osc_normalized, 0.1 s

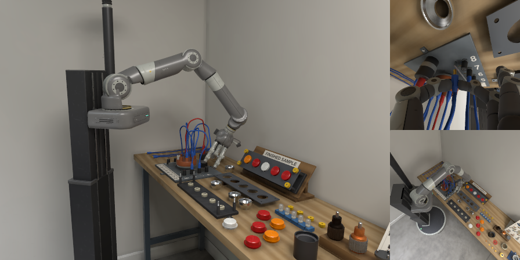R 458 324 97, -54 5 -84, 13 -98 -14, 8, tips 0 -17 157, 30 100 175, 0 14 159, -30 95 176. Base. Camera 750 -1318 558, -23 96 -18, 97 23 1

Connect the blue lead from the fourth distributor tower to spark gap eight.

[-0.053, -0.038, -0.024, -0.065, 0.031, -0.099, 1.00, 0.000, 0.000, 0.000, 0.000, 0.000, 0.000, 0.000, 0.000, 0.000, 0.000, 0.000, 0.000, 0.000, 0.000, 0.000]
